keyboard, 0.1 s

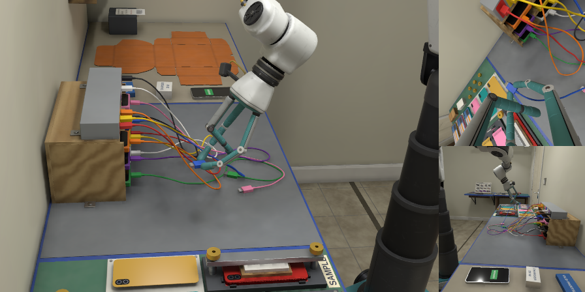R -4 585 945, -54 82 -20, 77 57 28, 39, tips 0 53 154, 13 3 199, -12 2 199. Base. Camera 1596, 3 50 86, 100 -5 0

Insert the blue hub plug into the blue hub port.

> a4 r9 w15 e2 x15
